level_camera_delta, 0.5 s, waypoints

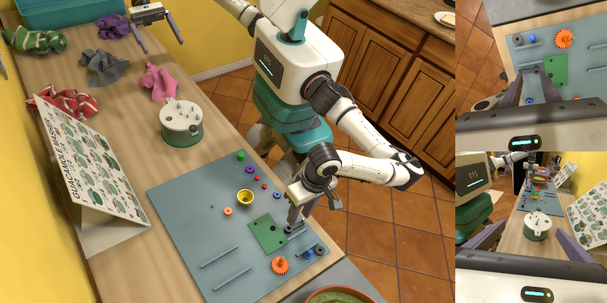R -198 651 1073, 49 43 -76, -84 0 -54, 128. L 247 806 469, 0 100 1, -87 0 -49, 42. Base. Camera 893, 4 75 66, 100 -6 0

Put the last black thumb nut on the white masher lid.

R500500500 L566506433499449500500 B500500500
